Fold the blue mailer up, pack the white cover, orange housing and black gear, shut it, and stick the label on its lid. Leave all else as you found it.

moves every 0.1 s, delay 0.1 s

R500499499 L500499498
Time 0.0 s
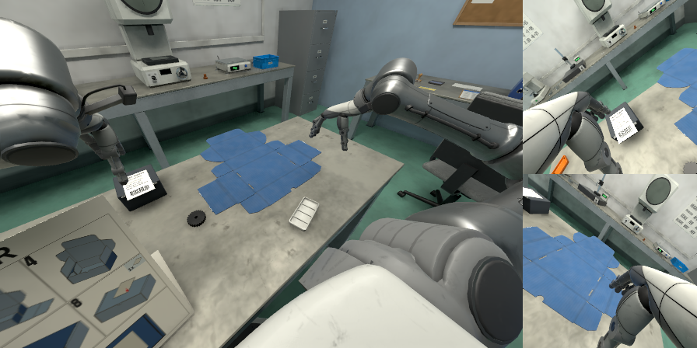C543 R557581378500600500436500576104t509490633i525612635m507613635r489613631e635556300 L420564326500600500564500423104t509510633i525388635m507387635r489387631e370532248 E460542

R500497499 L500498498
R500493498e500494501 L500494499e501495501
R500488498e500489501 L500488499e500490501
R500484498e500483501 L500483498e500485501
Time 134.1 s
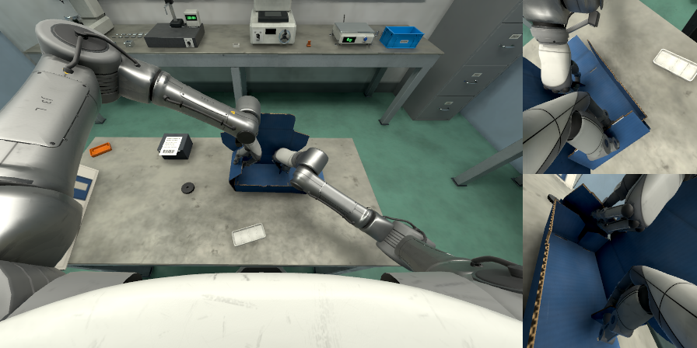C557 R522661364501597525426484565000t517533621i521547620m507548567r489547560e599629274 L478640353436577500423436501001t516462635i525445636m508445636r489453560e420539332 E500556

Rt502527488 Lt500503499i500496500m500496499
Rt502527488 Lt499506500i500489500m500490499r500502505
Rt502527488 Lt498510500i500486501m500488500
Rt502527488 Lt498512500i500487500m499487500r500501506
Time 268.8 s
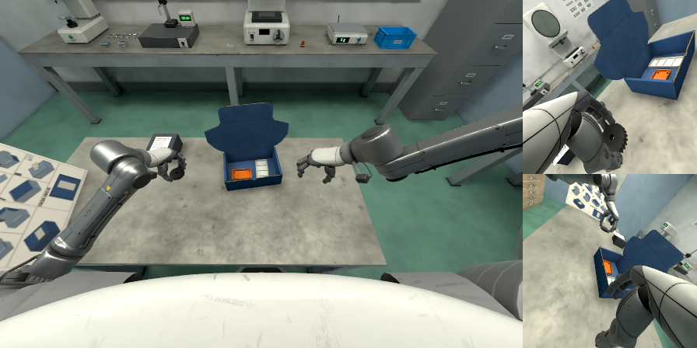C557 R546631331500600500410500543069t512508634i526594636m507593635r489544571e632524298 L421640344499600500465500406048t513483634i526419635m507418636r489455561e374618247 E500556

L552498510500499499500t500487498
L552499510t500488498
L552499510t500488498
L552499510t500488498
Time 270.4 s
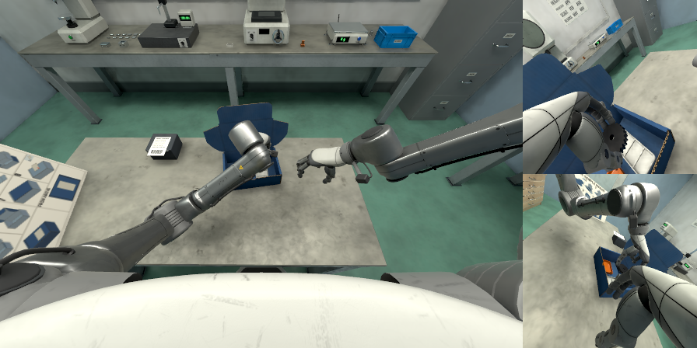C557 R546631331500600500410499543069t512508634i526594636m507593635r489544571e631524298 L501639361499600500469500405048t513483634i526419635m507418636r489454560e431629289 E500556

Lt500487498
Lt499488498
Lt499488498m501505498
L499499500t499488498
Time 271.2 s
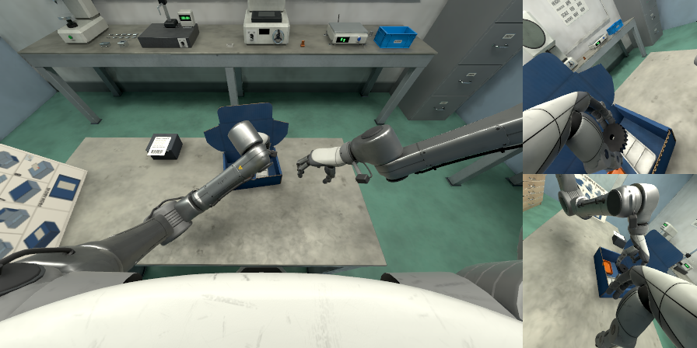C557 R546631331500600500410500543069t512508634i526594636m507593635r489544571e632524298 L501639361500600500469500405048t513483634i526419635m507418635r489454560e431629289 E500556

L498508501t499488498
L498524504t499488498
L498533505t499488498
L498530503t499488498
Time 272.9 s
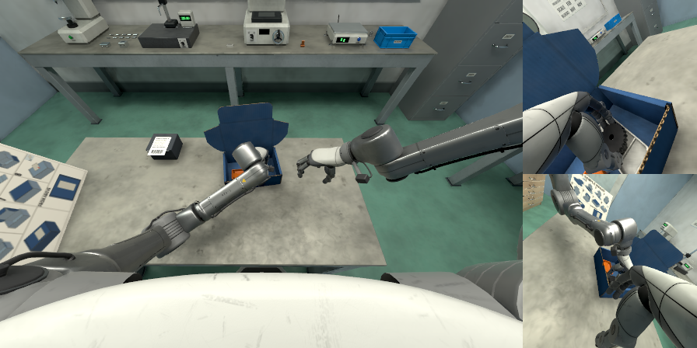C557 R546631331500600500410500543069t512508634i526594636m507593635r489544571e631524298 L501663364500600500469500405049t513484634i526419635m507418635r489454560e430634282 E500556

Lt500501500i500499500m500499499
Li500498500m500498500
Lt499505500i500494500m500495500
Lt499508500i500489500m500493500r500502505
L499500499t499509500i501488500r500503507
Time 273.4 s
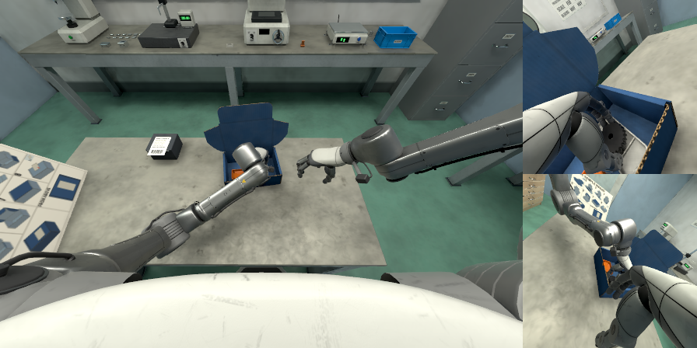C557 R546631331500600500410499543069t512508634i526594636m507593635r489544571e631524298 L500663364500600500469500405056t513486634i525415635m507414635r489454560e430634282 E500556

Lr500502508
Li500496500r500501506
Lt500501500
Lr500500502
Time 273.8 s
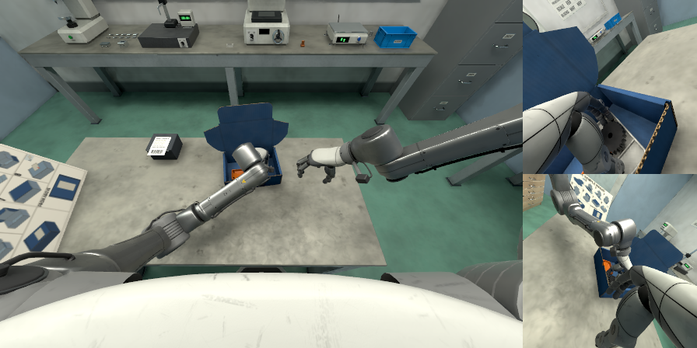C557 R546631331500600500410500543069t512508634i526594636m507593635r489544571e631524298 L500663364500600500469500405069t511493634i526406635m507409635r489456570e430634282 E500556

Lt500497500i500501500
L499493499t501488500i500507501m499505500r500500499
L499481499t501478498i499512500m499509499r500500497
L499468498t500500501i500502500m500499500r500500501e500493513
L500458496t499507501e501490517
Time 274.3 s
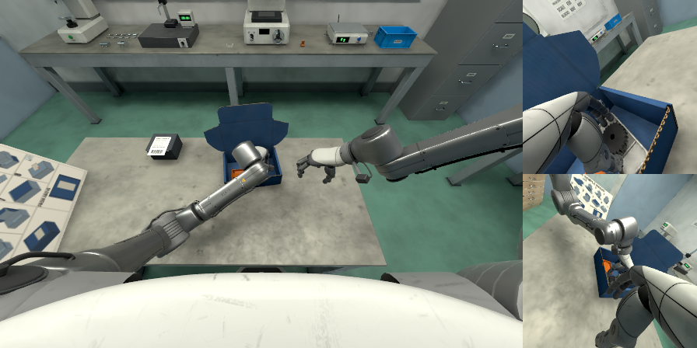C557 R546631331500600500410500543069t512508634i526594636m507593635r489544571e632524298 L500660364500600500469500405054t513482634i525412636m507414635r489456569e430633282 E500556

L497455493500502500500t498511501
L490458490499506500500
L482469488499511500500
L475483487500514500500
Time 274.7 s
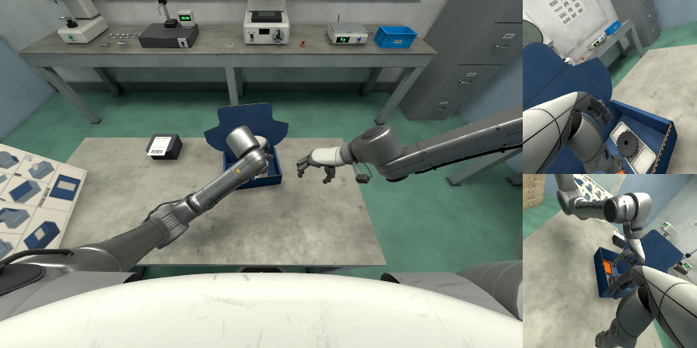C557 R546631331500600500410499543069t512508634i526594636m507593635r489544571e631524298 L499642361500600500465500406063t512489635i525409635m507409635r489456571e427630288 E500556

L472492486500516500500
L471496486499517500500
L471497486499518500500
L471497486499518500500
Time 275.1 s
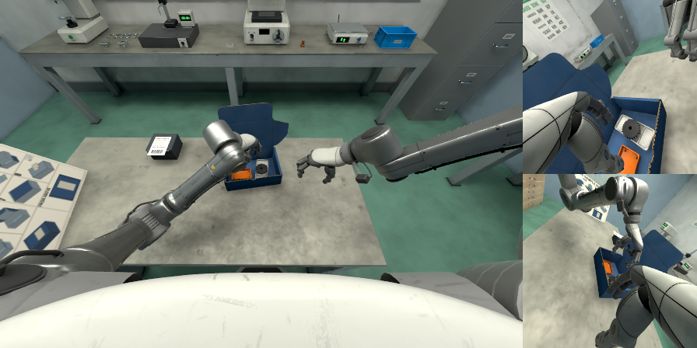C557 R546631331500600500410499543069t512508634i526594636m507593635r489544571e632524298 L488638356500600501445500417064t512489634i525409635m507409635r489456571e414628286 E500556

L471496485499517500500
L470496486499517500500
L470497486500517499500
L471497486500517499500
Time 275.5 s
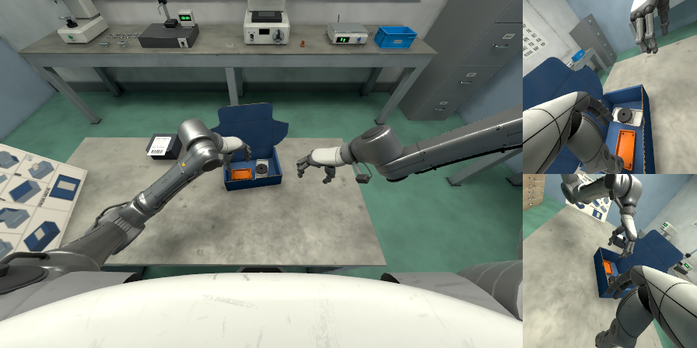C557 R546631331500600500410499543069t512508634i526594636m507593635r489544571e632524298 L476636350499600500425500434064t512489634i525409635m507409635r489456571e398623282 E500556

L477497489499513500500
L489498494499506500500
hold
hold
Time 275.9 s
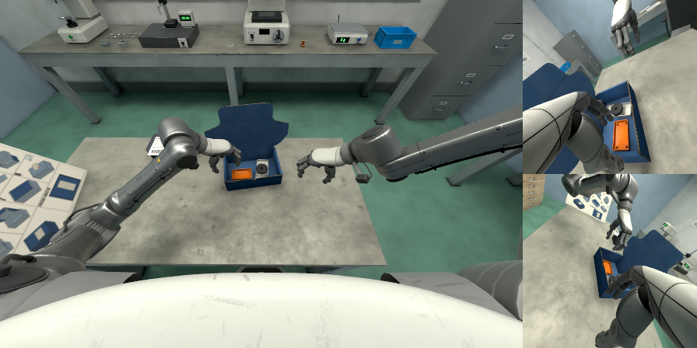C557 R546631331500600500410500543069t512508634i526594636m507593635r489544571e632524298 L467635346500600500415500448064t512489634i525409635m507409635r489456571e387618278 E500556

hold
R483487508502505501500t500502500i500498500m500497500 L499499499t500498499i500504500m500503500
R466475517503509501500t501506500i500495500m500493500 Lt501494499i500505500m500507500
R459470520504511501500t502509500i500492500m500490500 Lt501491500i500505500m500505500
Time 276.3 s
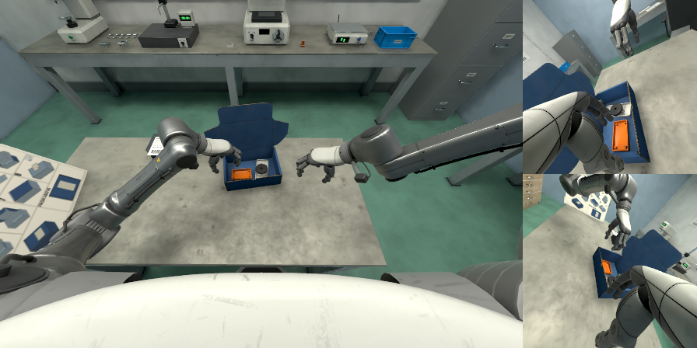C557 R544629333499600501411498546068t512508634i526594636m507593635r489544571e630524299 L467635346500600500415500448063t512489634i525410635m507410635r489456571e387617278 E500556

R458469521504511501500t502510500i500490500m500495500 Lt501496500i500505500m500505500
R459469521504511501500t501503500i500496500m500495500 Lt501496500i500505500m500504500
R460470520505511502500t500503500i500495500m500496500e466484523 L499499499500502500500t500501500i500501500m499500500
R460470519505512502500t500503499i499497499m500497499e464483521 L493501498500507500500t501488498i500505499m500505499r500500498
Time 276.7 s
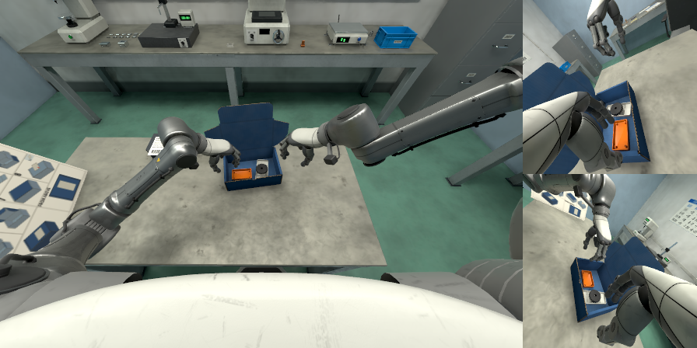C557 R529618341499600505418496558050t513518634i526584636m507584635r489544571e619518309 L467635346500600500415500448050t513482634i525416635m507416635r489456571e387617278 E500556

R460470520505512502500t501518497i499489498m500492498r500500498e461484520 L486503497500513500500t500500501i500501500m500501500r500501500
R461471520504513502500t500501500i500499500m500499500r500500501 L483504496500516499500t500495500i500503500m500503500r500501500
R464472521504515502500t500507499i500496500m500496500r500500499 L483504496500516499500t499504501i500500501m500500501r500500501
R470475519504517503500t499492501i500504500m500504501r500500501 L484505496500515500500
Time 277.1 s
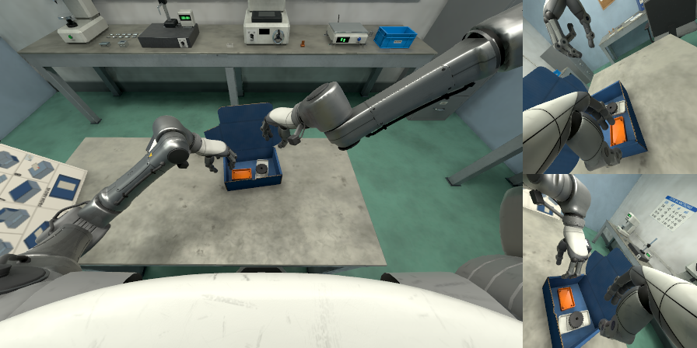C557 R510604352497599512432489573032t515528633i525576635m507577634r489544570e603510317 L462637345500600500407500463042t514478634i525419635m507419635r489457571e382613277 E500556

R474478518504518504500i500503500 L485506496500515500500
R477480518503519504500e465490509 L490510497499511500500
R478481519503519504500e463488507 L496513498499505500500
R477481522503518503500 L499514498
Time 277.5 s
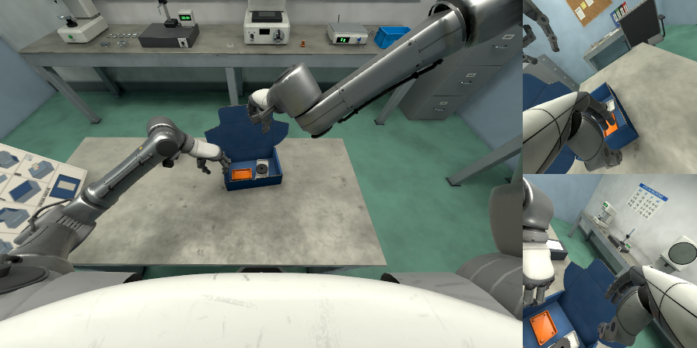C557 R498595361497599517455484588043t514521634i525581635m507581635r489544571e588504321 L456640344500600500401500483043t514479634i525420636m507419635r489457571e377609277 E500556

R479483528502517503500 L500513498
R484489539500514502500 L500513499
R489496546499510502500e475506508 L501512499
R494510539499506501500e480514510 L501508499i500499500
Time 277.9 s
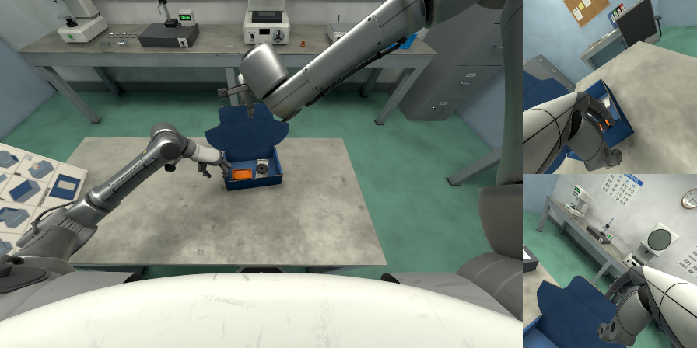C557 R489588374497598519478481596044t514521634i525581635m507581635r489544571e574501324 L456646344501600499401500484043t514479634i526420636m507420635r489457571e378611275 E500556

R498523527500503501500e486524512
R500531514500502501500e493526511 Lm500499500
R501531503 Li500497501
R502520499 Lm500498501
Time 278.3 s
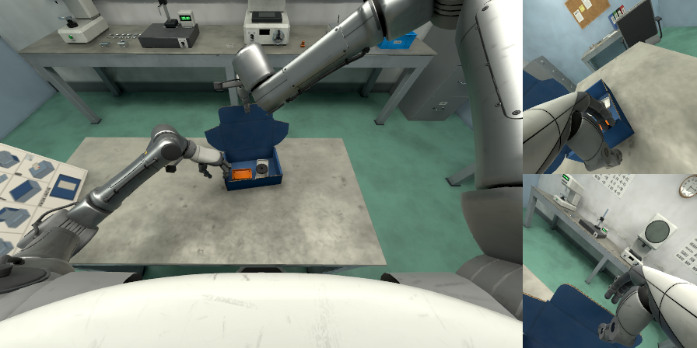C557 R486597386497599517485483597044t514521634i525581635m507581635r489544571e567509328 L456647344502600500401502484042t514479634i526421635m507420635r489457571e378611275 E500556

R502507499 Li500496501
Lm500498501
Lm500497501
Li500496502
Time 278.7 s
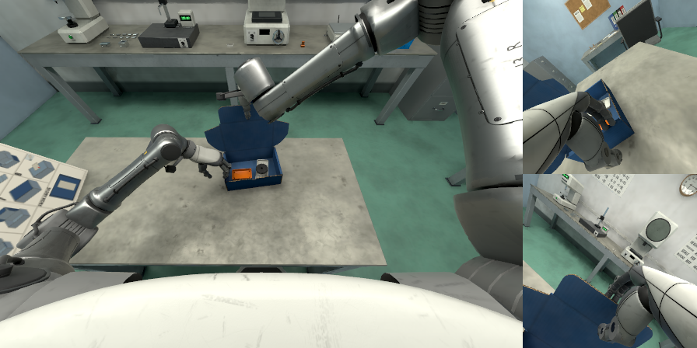C557 R486602386497598517485483597044t514521634i525581635m507581635r489544571e567513330 L456647344502600500401502484043t514479634i526421635m507420635r489457571e378611275 E500556

Li500495502
hold
R502500501 Li500495501
hold
L501507499
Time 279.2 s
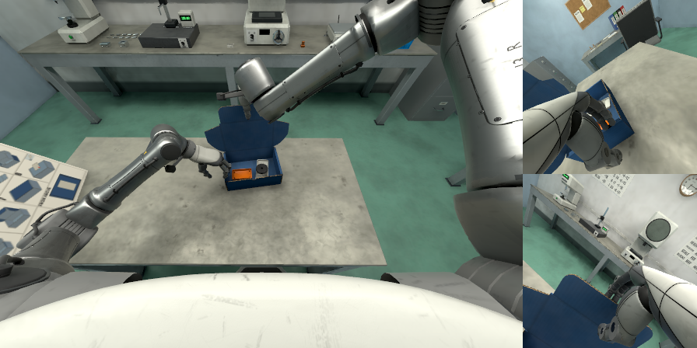C556 R486602386497598517485483597044t514521634i525581635m507581635r489544571e567513330 L456647344502600500401502484044t514479634i525420636m507419635r489457571e378611275 E500556

hold
Li500494501m500498500
Rt501504500i500497500m500497500
Rt501505500i500495500m500496500
Rm500495500
Rt501503500i500495500m500496500 Li500493501
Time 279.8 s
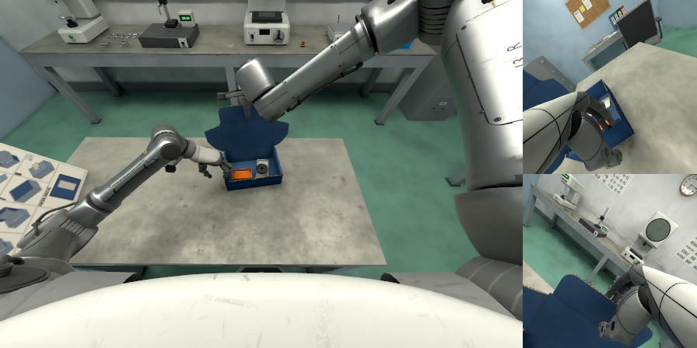C556 R487602387497598517485483597037t514524634i525578635m507578635r489544571e568513330 L456647344502600500401502484044t514479634i525420635m507419635r489457571e378611275 E500556

Rt500503500i500495500m500496500
Ri500495500m500496500
Rt500503500i500495500m500496500 Lm500499501
Rt500503500i500495500m500496500
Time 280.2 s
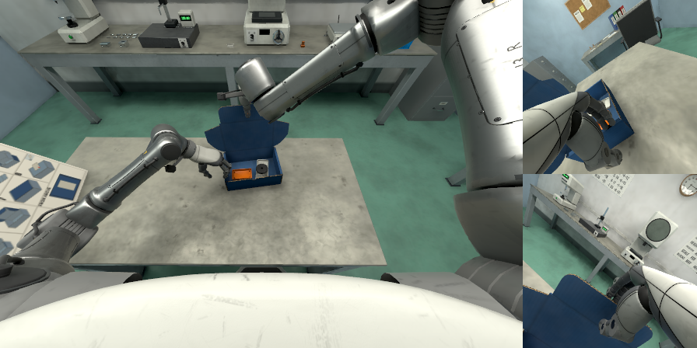C556 R487602387497598517485483597029t515527634i525572635m507573635r489544571e568513330 L456647344502600500401502484044t514479634i525420635m507419635r489457571e378611275 E500556

Rt500503500i500495500m500496500 Li501492501
Rt500503500i500495500m500496500
Rt500503500i500495500m500496500
Rt501503500i500495500m500495500
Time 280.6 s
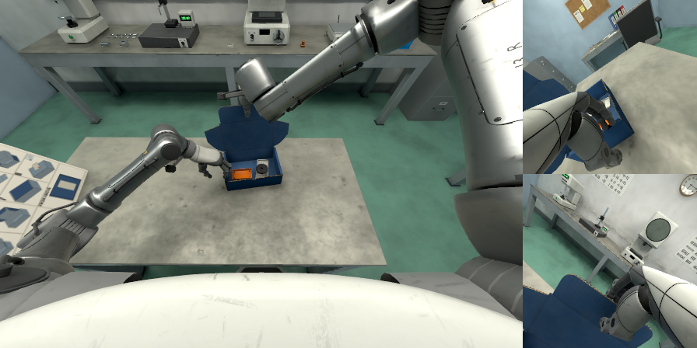C556 R487602387497598517485483597020t515531634i525566635m507568635r489544571e568513330 L456647344502600500401502484044t514479634i526420635m507419635r489457571e378611275 E500556

Rt501504500i500495500m500495500
Ri500495500m500495500 Li500491501
Rt501504500i500495500m500495500
Ri500494500m500495500
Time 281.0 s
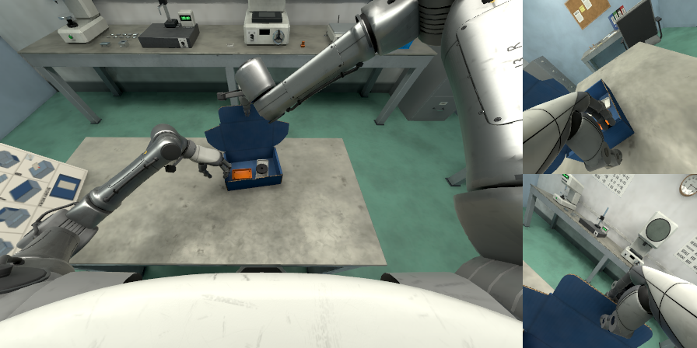C556 R487602387497598517485483597010t516535634i526559636m507562635r489544571e568513330 L456647344502600500401502484044t514479634i526420635m507419635r489457571e378611275 E500556

Rt501503500m500495500
Rt501503500m500495500
Rt501504500
Rt500499500i500498499m500500499 Li500491501m500499500
